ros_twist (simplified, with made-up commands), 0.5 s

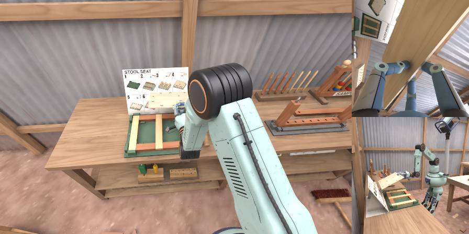R 603 126 1029, 100 1 3, -3 -5 100, 2, tips 0 -10 142, 5 7 142, -5 7 142. Base. Head -5 48. Camera 48 204 1563, 67 -6 -74, -9 -100 0

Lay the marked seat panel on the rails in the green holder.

twist: {linear: {x: -0.084, y: 0.135, z: -0.002}, angular: {x: -0.03, y: 0.05, z: -0.02}}
gripper: {position: 0.021}
thumb: {thumb_x: 0.000, thumb_y: 0.000, thumb_z: 0.000}
index: {index_x: 0.000, index_y: 0.000, index_z: 0.000}
middle: {middle_x: 0.000, middle_y: 0.000, middle_z: 0.000}
cmd_vel: {linear: {x: 0.000, y: 0.000}, angular: {z: 0.000}}
head: {pan: 0.00, tilt: 0.00}
